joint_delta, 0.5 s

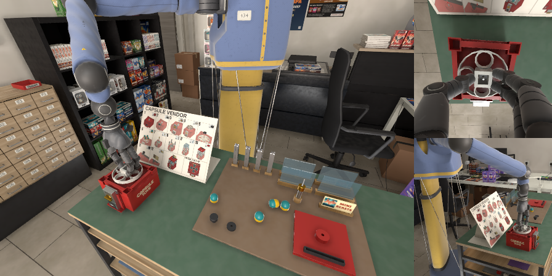R joints 91 65 -120 96 -60 -2 57, 677 -566 144, 1 2 -100, 44 90 2, 32, tips 0 -27 176, 15 27 178, -15 27 178. Torso joints 921. Base. Camera 1244 -208 650, -84 -4 -55, -3 100 -2

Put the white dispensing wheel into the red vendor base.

R488495500493511497498485t500520493i500484495m500484495 B500500500
